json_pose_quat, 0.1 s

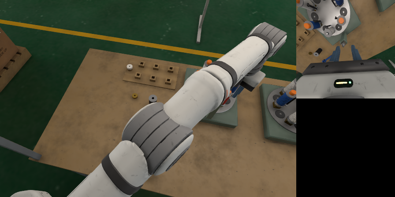R 801 -136 1072, 0 -1 -100, -14 -99 1, 36. Base. Camera 349 -116 1605, 40 31 -86, 60 -80 -1
{"arm": {"position": [0.801, -0.136, 1.072], "rotation": [0.003, 0.998, -0.071, -0.001], "gripper": 0.036}, "base": [0.000, 0.000, 0.000]}

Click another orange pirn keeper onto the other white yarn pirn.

{"arm": {"position": [0.780, -0.125, 1.073]}}
